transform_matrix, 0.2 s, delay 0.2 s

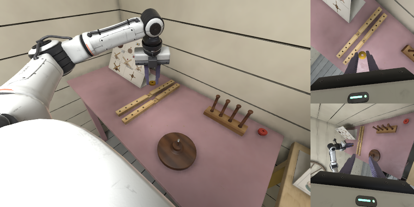R 460 -72 1274, 17 74 -65, -3 -66 -75, 54. L 515 408 1030, 18 18 -97, 71 -71 0, 31. Base. Head 41 43. Camera 132 55 1376, 55 48 -69, 66 -75 0
right matrix: 0.985 -0.031 0.167 0.460 -0.146 -0.658 0.739 -0.072 0.087 -0.752 -0.653 1.274; gripper: 0.054
left matrix: 0.683 0.708 0.182 0.515 0.685 -0.707 0.179 0.408 0.255 0.002 -0.967 1.030; gripper: 0.031
base: 0.000 0.000 0.000
head: 0.719 0.755

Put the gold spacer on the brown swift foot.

right matrix: 0.985 -0.031 0.167 0.460 -0.146 -0.658 0.739 -0.073 0.087 -0.753 -0.653 1.274
left matrix: 0.699 0.690 0.186 0.481 0.667 -0.724 0.175 0.330 0.256 0.001 -0.967 1.002; gripper: 0.026
